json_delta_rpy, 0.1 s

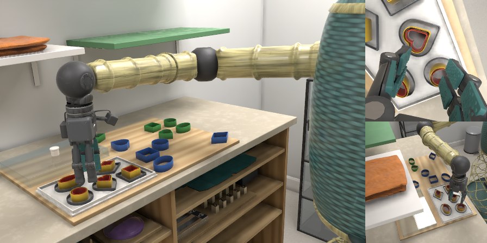R 683 240 78, 0 0 -100, -56 83 0, 55. Camera 46 834 469, 49 -82 -31, -86 -50 -4

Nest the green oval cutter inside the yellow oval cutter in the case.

{"arm": {"position": {"x": 0.5, "y": -22.3, "z": 0.1}, "rotation": {"roll": 0.1, "pitch": 0.2, "yaw": 2.2}}}
